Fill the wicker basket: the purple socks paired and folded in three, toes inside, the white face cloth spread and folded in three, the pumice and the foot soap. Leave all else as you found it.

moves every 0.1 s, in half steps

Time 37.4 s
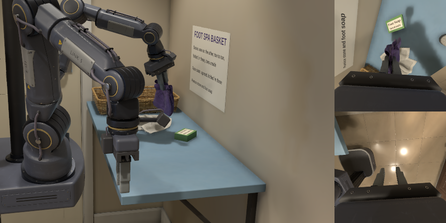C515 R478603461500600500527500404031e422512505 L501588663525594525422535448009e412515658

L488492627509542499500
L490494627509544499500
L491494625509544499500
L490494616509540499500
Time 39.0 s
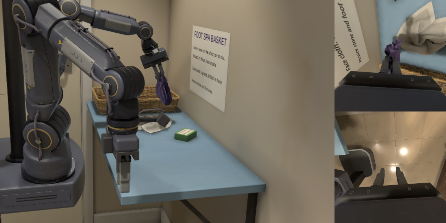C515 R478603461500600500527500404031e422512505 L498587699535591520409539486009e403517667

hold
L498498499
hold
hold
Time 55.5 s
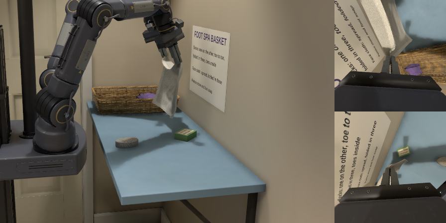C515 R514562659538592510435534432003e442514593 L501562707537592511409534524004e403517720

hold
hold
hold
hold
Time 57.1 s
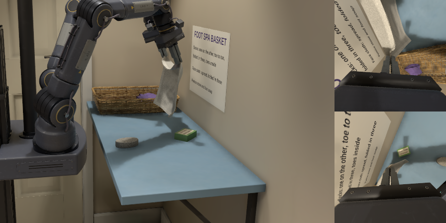C515 R514562659538592510435534432003e442514593 L500562707537592510409534524004e403517720

hold
hold
hold
hold
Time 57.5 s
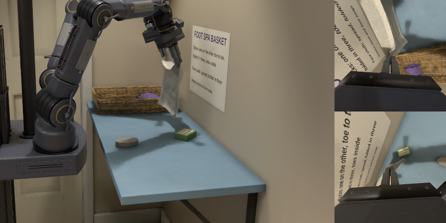C515 R514562659538592510435534432003e442514593 L500562707537592510409534524004e403517720

hold
hold
hold
hold
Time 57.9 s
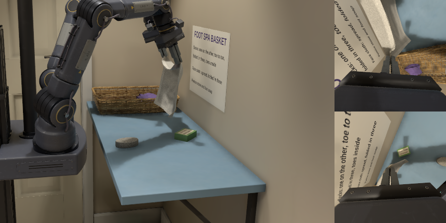C515 R514562659538592510435534432003e442514593 L500562707537592510409534524004e403517720

hold
hold
hold
hold
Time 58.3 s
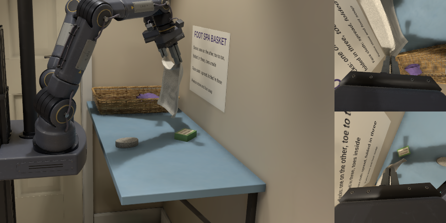C515 R514562659538592510435534432003e442514593 L500562707537592510409534524004e403517720

hold
hold
hold
hold
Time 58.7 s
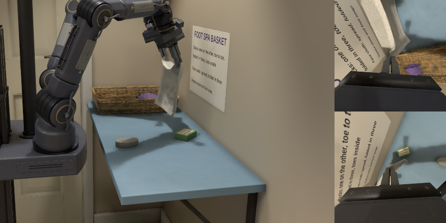C515 R514562659538592510435534432003e442514593 L500562707537592510409534524004e403517720

hold
hold
hold
hold
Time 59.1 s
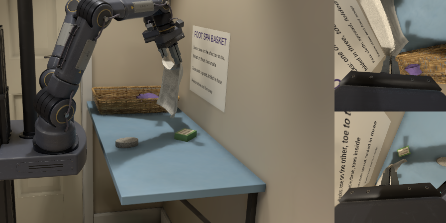C515 R514562659538592510435534432003e442514593 L500562707537592510409534524004e403517720

hold
hold
hold
hold
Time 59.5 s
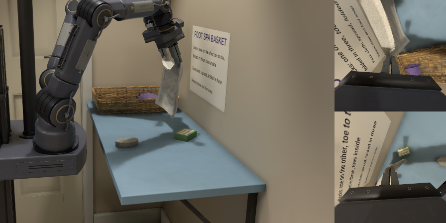C515 R514562659538592510435534432003e442514593 L500562707537592510409534524004e403517720

hold
hold
hold
hold
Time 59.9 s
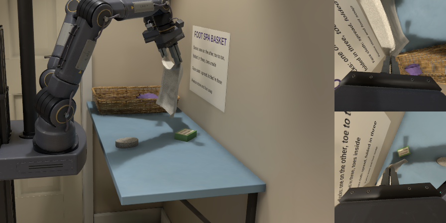C515 R514562659538592510435534432003e442514593 L500562707537592510409534524004e403517720

hold
hold
hold
hold
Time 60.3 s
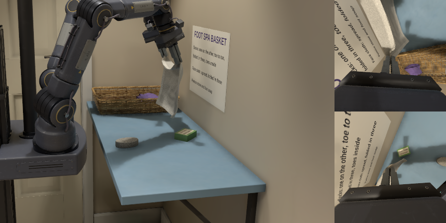C515 R514562659538592510435534432003e442514593 L500562707537592510409534524004e403517720

hold
hold
hold
hold
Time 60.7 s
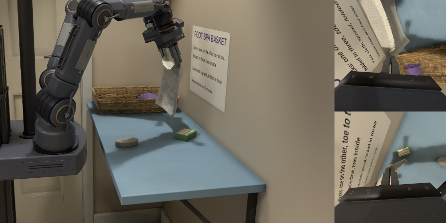C515 R514562659538592510435534432003e442514593 L500562707537592510409534524004e403517720

hold
hold
hold
hold
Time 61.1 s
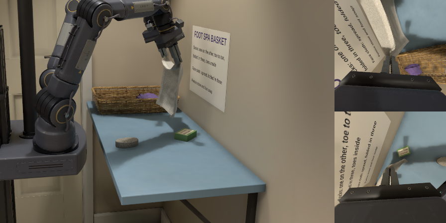C515 R514562659538592510435534432003e442514593 L500562707537592510409534524004e403517720

hold
hold
hold
R503524499e510504495 L503526499
R503552499 L503552499
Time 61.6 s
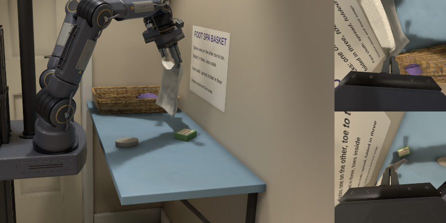C515 R514564659538592510435534432003e442514592 L501564707537592511409534524004e403517721

R487572494 L487570496
R463572490 L465570491
R440558483 L440558483
R426546480 L425546478
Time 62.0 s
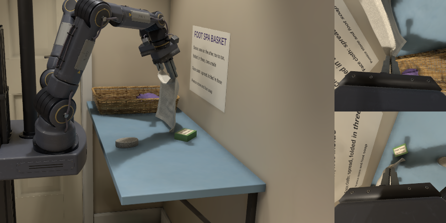C515 R508578657538592510435534432003e440513589 L495578706537592511409534524004e398516721

R417540477 L418540475
R417540477 L417540477
R418546475 L417548477
R421554477 L421554479
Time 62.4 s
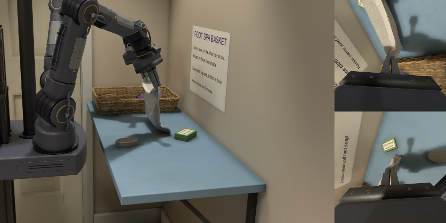C515 R492587653538592510435534432003e432511582 L478587701538592511409534524004e384513718

R423564477 L423564479
R427570479 L426570480
R435576481 L432574482499502502500
R438580482 L438578484499502504500
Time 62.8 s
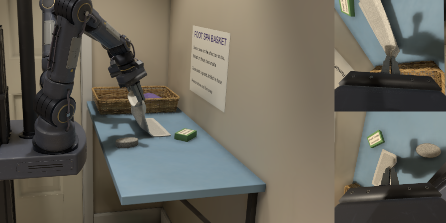C515 R477601648538592510435534432003e428510579 L463601697537592510409534525004e376512716

R443584482 L442584485499500504500
R447584483 L446586485499500504500
R449582483 L448582485498502506500
R451576484 L449576488498502506500
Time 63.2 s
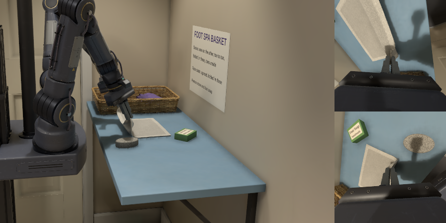C515 R466619645538592510435534432003e430510585 L452619694534593509408531524004e381512717

R456558486501500503500 L455558490498500506500
R460542487501500504500 L459542491498500506500
R463530486 L463530492500500506500
R463526486499500504513 L463528492499500508512
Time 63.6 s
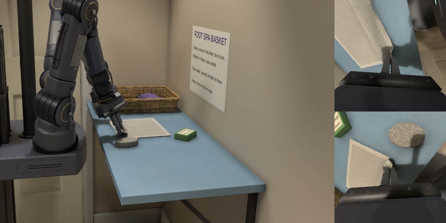C515 R458629642536593510434533432003e431510592 L444629692531595508407528524004e387513719

R463526486498500506500 L461526491498500508500
R466526487 L463524492498500508500
R478516491 L475516494
R491506495499500502500
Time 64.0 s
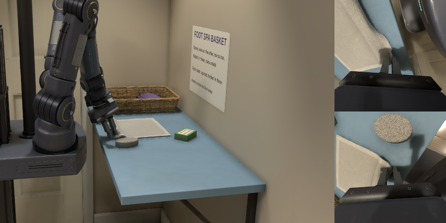C515 R452634640534594509434531432016e430510596 L437634691526596507406524523015e390514719

L498500499
hold
R498498499
hold
hold
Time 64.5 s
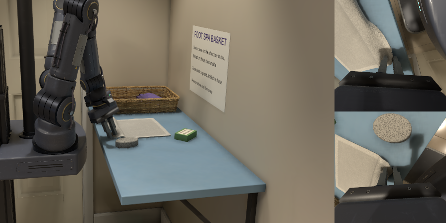C515 R451634640533594509433530432016e431510596 L437634691526596507406524523016e390514719

hold
R490490493499500502514 L489490503498500508514
R485478487498500506500 L480478504498500514500
R493454489497502510500 L488454505497500516500
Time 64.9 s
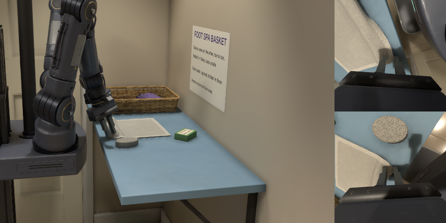C515 R450631638530595508433528431026e430510592 L435631692520598506404518523029e386513719

R513438500497504516500 L511438504496496513500
R552450515496512520500 L553450513494488513500
R589476529498522520500 L591474523494480513500
R614498537498528518500 L615498533494472513500e612528543
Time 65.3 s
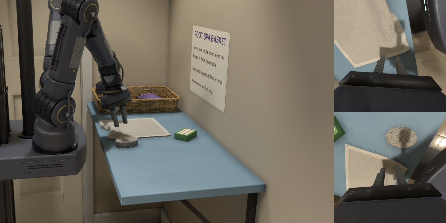C515 R462622642518598504422517439030e432511584 L448623695510599503401510513030e385513719

R621506537498528518500 L621506535496470511500
R623510536497530516500e586538551 L621508535497470510500
R621508537499530516500 L622508533497470510500
R618508538499530515500 L620506532497470510500
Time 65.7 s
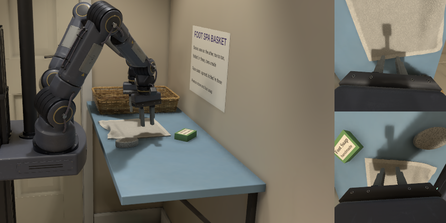C515 R488624650505600500410505457030e449518595 L473625703501600501400501490030e409522727

R614506537499528515500 L616506531498470508500
R601506533500526513500 L603506527498474506500
R584504527499520510500 L586504521496480505500
R546502515501512504500 L547500511499488502500
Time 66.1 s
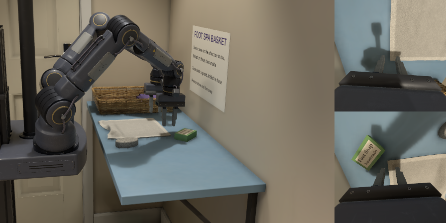C515 R507626657496600498404496472030e463529604 L493626708496600498403495474030e426532728

R515498505 L515498505500496500500
hold
hold
L499500497
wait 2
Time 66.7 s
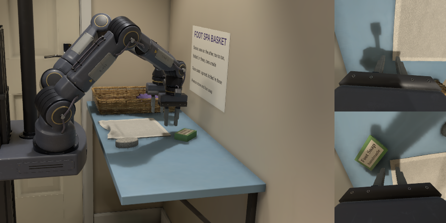C515 R508626657496600499404496474030e464530605 L494626708496600499404496474030e428533727

R499498502
L498498499
hold
hold
R492512499500498500500 L489512496500496500500
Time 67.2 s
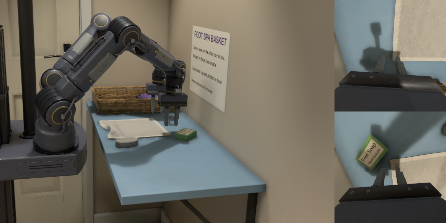C515 R508626657496600499404496474030e464530605 L493626708496600499404496474030e428533727

R487526500500494500500 L479526493500494500500
R485536499500492500500 L475536494500494500500
R487536500500494500500 L478536495500494500500
R492532499 L487532496
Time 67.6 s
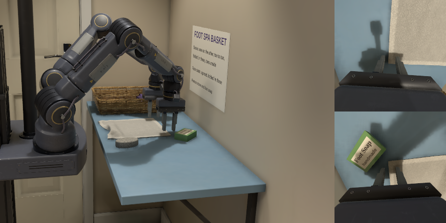C515 R506632657496600499405496469030e465532607 L489632707496600498405496470030e428533728

R496526499500498500491 L492526498500498500491
R497514497 L494514498
R492506498500500500484 L492506498500500500484
R492504498 L490506497
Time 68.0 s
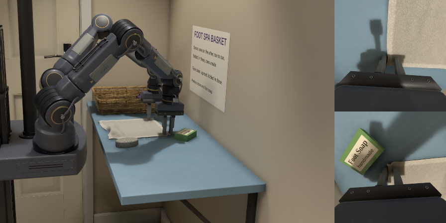C515 R505635657496600499405496469014e466533607 L488635707495600498405495469015e428534728

R493504496500500500494 L494506498501500498494
R491504495 L492506498
R491504495500500500495 L492506498501500498495
R489504494 L489506496
